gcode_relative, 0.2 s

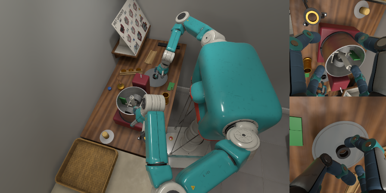R 313 -310 957, 22 -2 -97, 60 -79 15, 18, tips 0 24 85, 23 0 123, 0 55 124, -23 0 123. L 412 150 1200, 29 -10 -95, 74 65 16, 73, tips 0 43 123, 43 0 123, 0 -43 123, -43 0 123. Base. Camera 343 433 1885, 7 -52 -85, -100 -5 -5

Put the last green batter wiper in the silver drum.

T1 G91 G1 X-33.7 Y7.4 Z-26.4 A0.8 B5.6 C-1.9 S19.0
T2 G91 G1 X0.0 Y0.0 Z0.0 A0.0 B0.0 C0.0 S72.6
